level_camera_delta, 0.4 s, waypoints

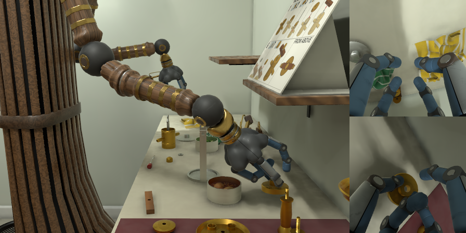R 269 355 862, 67 73 15, 23 -1 -97, 26, tips 0 -24 182, 45 0 179, -2 21 177, 25 0 126. L 10 241 1735, 26 95 16, -62 4 78, 44, tips 0 32 179, 32 0 179, 0 -31 179, -32 0 179. Camera 1209, 0 19 98, 100 2 0

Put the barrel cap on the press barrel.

R475447586498492503485t500511495i500500500m501492496r500500500 L500500500500500500501t500500500i500500500m500500500r500500500
